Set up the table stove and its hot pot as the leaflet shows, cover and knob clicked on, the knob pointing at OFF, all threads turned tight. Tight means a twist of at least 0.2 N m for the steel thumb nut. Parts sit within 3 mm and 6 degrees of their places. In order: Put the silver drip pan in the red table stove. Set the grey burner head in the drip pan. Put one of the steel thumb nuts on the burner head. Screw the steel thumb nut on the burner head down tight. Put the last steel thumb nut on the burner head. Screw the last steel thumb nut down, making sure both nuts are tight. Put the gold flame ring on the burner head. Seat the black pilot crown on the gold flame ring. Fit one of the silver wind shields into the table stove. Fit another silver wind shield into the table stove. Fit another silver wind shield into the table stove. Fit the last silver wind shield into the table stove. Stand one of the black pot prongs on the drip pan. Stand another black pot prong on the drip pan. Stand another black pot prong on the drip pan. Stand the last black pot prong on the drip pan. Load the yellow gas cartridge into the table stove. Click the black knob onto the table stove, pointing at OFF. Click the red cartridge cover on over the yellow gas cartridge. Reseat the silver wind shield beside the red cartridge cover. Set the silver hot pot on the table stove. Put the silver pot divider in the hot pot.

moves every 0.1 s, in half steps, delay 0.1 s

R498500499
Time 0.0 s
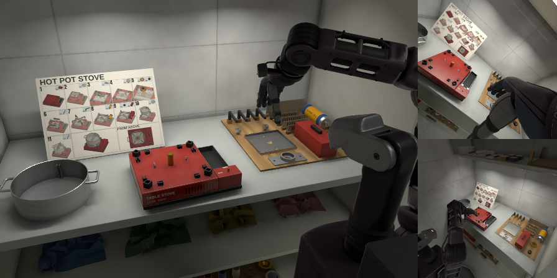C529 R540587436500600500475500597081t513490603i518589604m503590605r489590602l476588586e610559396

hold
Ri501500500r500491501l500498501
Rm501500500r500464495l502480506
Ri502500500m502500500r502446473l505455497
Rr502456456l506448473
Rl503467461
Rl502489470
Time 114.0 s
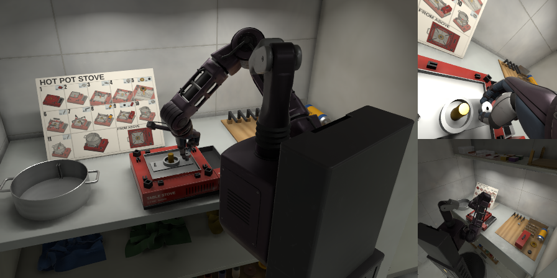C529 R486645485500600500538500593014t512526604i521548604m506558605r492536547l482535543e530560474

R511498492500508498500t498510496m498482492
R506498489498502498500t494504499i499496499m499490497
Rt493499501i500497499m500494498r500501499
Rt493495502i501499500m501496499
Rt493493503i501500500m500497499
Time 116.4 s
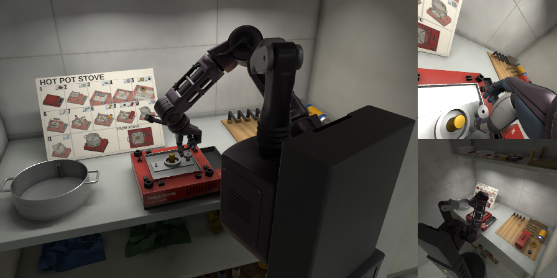C529 R487641485500600500549500587039t513513604i520565605m505565605r492534555l482533550e529557470

R536458582500482500500e574486531
R548462602500478500500e587494541
R554466611500476500500e595502544
R559470610502478500500e598514547
R565480605502484500500
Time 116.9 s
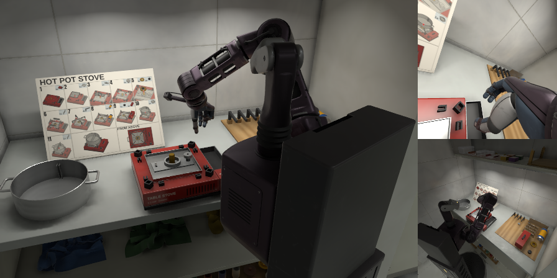C529 R500630512500600499531501595039t512513604i520565605m505565605r492534555l482533550e553555480

R572488602502490500500
R578496600e587540539
R583504595e585550539
R588512590502504500500e578556534
R592518588502510498500e571556527
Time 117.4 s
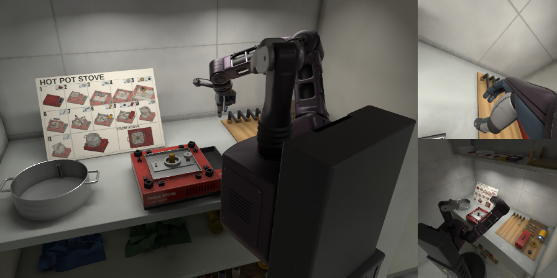C529 R521630538500600499528501596039t512513604i520565605m505565605r492534555l482533550e575566490

R591522582502514498500e559556523
R594530576500520500500e550554519
R595540571500526500500e540552516
R594548562502530500500
R589554554502534498500
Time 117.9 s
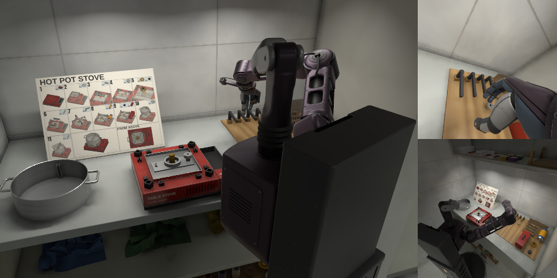C529 R543638556500600499543501590039t512513604i520565605m505565605r492534555l482533550e586578494

R579554542502534498500e516554516
R564546532502530498500e514552514
R551536524502526500500
R532524515502518500500
R517514507500510500500
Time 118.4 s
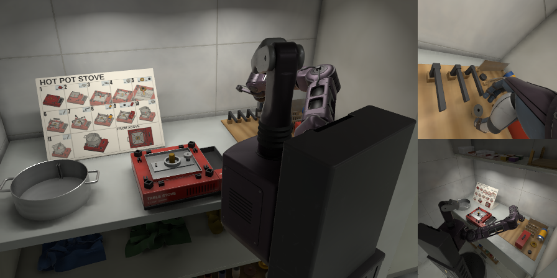C529 R562650566500600500566500575038t512513604i520563605m505565605r492534555l482533550e590590498

R508506501
R502502500i500503501
Ri500501500
hold
hold
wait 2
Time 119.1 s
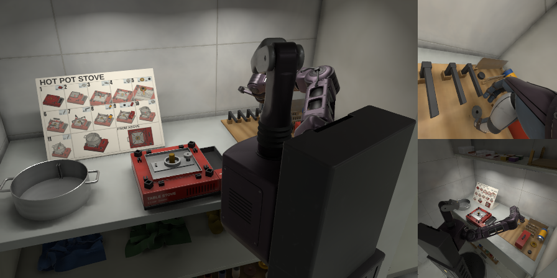C529 R563651567500600499567501574039t512513604i520565605m505565605r492534555l482533550e590591498

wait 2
R498506498
R501518496502502500500
R501528496e505524505
R501532496
R501526496500502500500
R499516496
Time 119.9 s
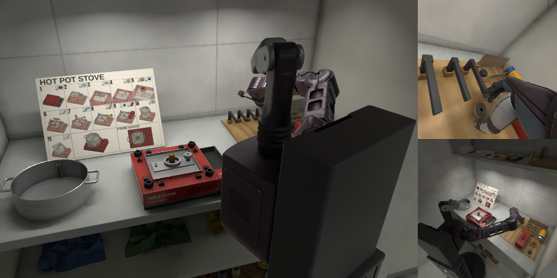C529 R563657566500600500568500574039t512513604i520565605m505565605r492534555l482533550e590595499

R498506498
hold
R500500498
hold
hold
hold
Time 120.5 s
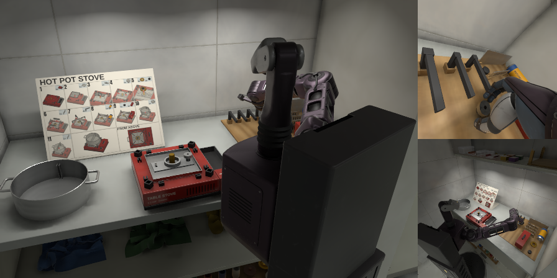C529 R563659566500600500568500573039t512513604i520565605m505565605r492534555l482533550e590595499

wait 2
Rt500510500i500490500m500490500
Rt501511499i500495500m500495499r500500499l500500499
Rt500503500m500497500r500499500l501500500
Rt500503500i500496500m500496500
Rm500496501
hold
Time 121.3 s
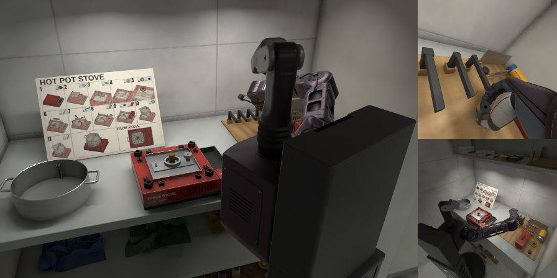C529 R563659566500600500568500573024t513521604i520558605m505558605r492533555l483533550e590595499

Rt501510498i499496499m500496498
Rt502523492i498490497m500490495r500500498l500500498
Rt503526490i498488496m499488494
Rt502523491m499489496r500500497l500500498
Rt502523491i499486496m499488496l500500498
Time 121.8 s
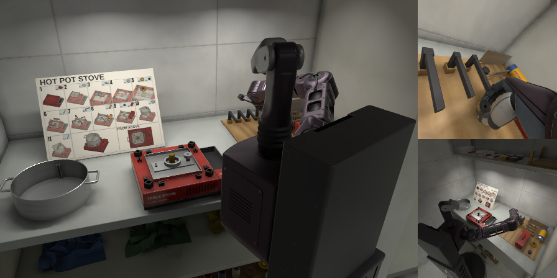C529 R563659566500600500568500573018t513525604i519556605m505555604r492533553l482533548e590595499

Rt502521492i499487496m500489496r500500498
Rt501520493i499488496m500490496r500500498l500500498
Rt501517495i498491498m501492497r500500498
Rt501514496i499492498m500494498r500500498l500501498
Rt501511497i499494498m500495498r500500498
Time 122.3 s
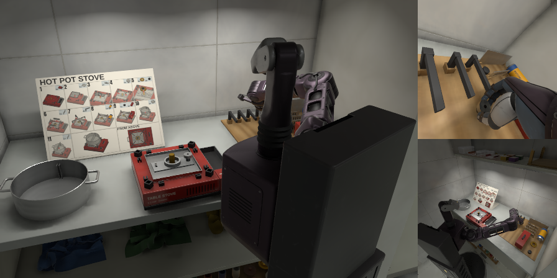C529 R563659566500600500568500573019t513524604i520556605m505555605r492533551l482533546e590595499

Rt501509498i499495499m500496499r500501498l500501498
Rt501507498i499496499m500497499
R498488498t501508498i499495499
R498472498r499501499l500501499
R490450488502490498500t500510497m500496498
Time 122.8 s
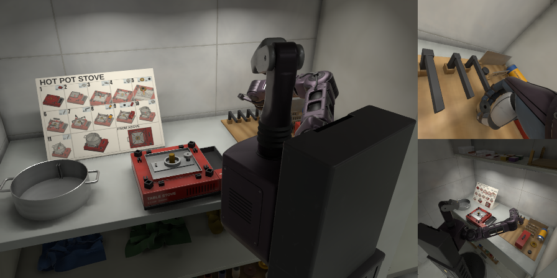C529 R563658566500600500568500573020t513523604i520556605m505555605r492534548l482534544e590595499

R476432474502474498500t500511497i499494498m500495498
R459420460500458500500t501513497i499492498m500494498r500501499
R449414448498446500500t502515496i499490497m500494498
R442412443500440500500t502516495r500501499e536476475
R440412443500438500500t502514496m500497499e530474476
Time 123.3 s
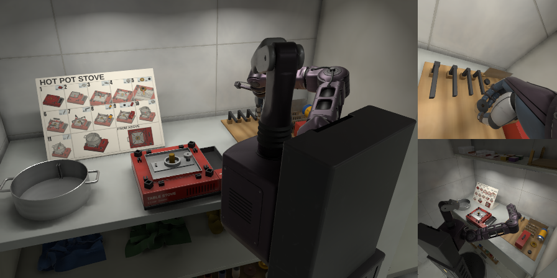C529 R554639558500600501541499591017t512525604i520556605m505552604r492535547l482535543e597590495

R440414443498438500500t502510497i499493498m500499500
R439414445498438500500t503508498i499494499m500501501
R439418445498436500500t503506499m500502501
R440428443500438500500t502504499i499495499r500500501
R442440443500438500500t501502500m501502501l500499501
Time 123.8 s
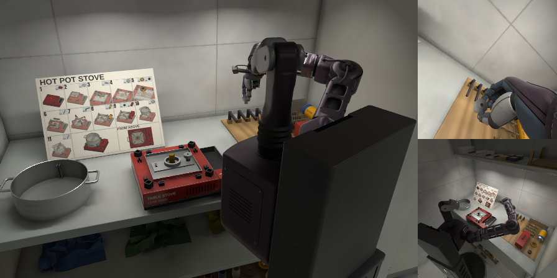C529 R537616542500600501482499598018t512525604i520557606m505553605r492536547l482535543e602583490

R439450445498438500500t501501500i499496499m501500500r500499502l500499502e497482493
R439462445498438500500r500499503l501499503e492484497
R439472445498438500500t501501499m500500499r500499503l501499503e490488501
R439480445498438502500t501501500i500497500r500500503e487494504
R437486444498438502500m500501500l500499502e481494507
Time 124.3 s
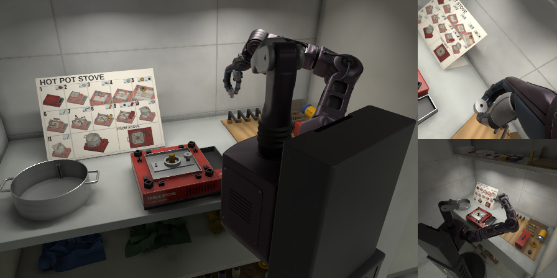C529 R524607530501600501437500577020t512522604i520556606m506553605r492534551l482534546e600580489

R437490444498438500500t501506499i499496499m500499500e478496509
R439492445500438500500t501511497i499494498m500497499r500500499l500500499e470494512
R439492445498438500500t501508498i499495498m500498499r500500498e468496513
R439494445498438502500t501505499m500499500e461496515
R440496443498438502500i499495499l500501499
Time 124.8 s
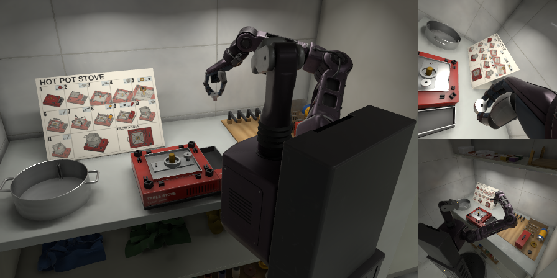C529 R507605514501600501404500527018t512524604i520557605m506552604r492535550l482533546e591577492

R440502443498438500500t502507499i499493499m500498500
R439510445498438500500r500501498l500501499
R439518445500438500500t502506499i500495499m500499500
R439528445500438500500t501505499m500501500r500500499e437512517
R440538443500438500500t501504499i499496499r500500501l501500501e431514516
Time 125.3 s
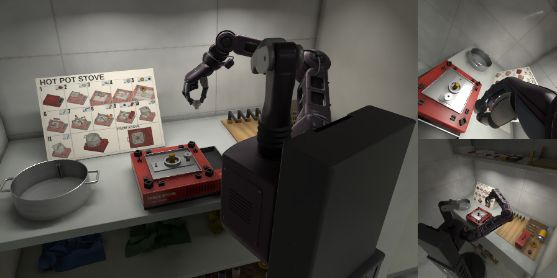C529 R492608500501600501404501472018t513523605i520556606m506552605r492535549l482534545e576579497

R441550445498440500500t501503499r500499502l501499501e429526518
R441560445498440500500t501502499i499497499r500499503l500499502e423530515
R441566445500438500500l500499502
R442568443500438502500t500502500m500501501r500500502
R443566445500440502500t500504499
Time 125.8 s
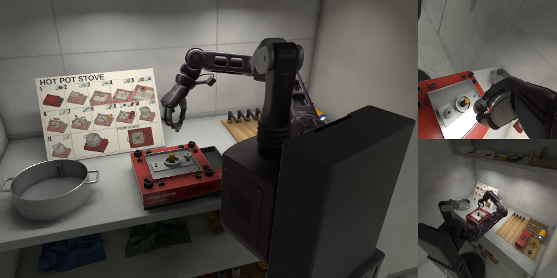C529 R478622488501600501429501429019t513522604i520556606m506552604r492534552l482533547e559584500

R447564448500444500500t501507499i500495499m500499500
R452556455500450500500i500496499r500500499l500500499
R461546460500458500500t501505499e430530484
R472534472500470500500t501503499m499500500e450512483
R483522479500482500500i499497499e468504487
